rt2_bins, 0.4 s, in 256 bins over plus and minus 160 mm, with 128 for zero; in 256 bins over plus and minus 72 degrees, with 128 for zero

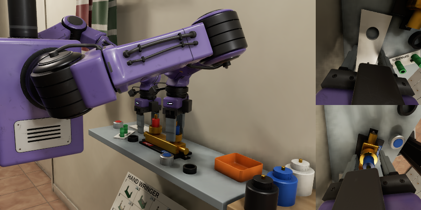R 464 -55 62, 0 0 -100, -87 -50 0, 56. L 511 181 13, 0 0 -100, -100 -7 0, 55. Base. Camera -95 -771 347, 55 81 -21, 83 -56 3

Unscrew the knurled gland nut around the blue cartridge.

0 128 128 128 128 128 130 165 128 128 128 128 128 128 133 128 128 128
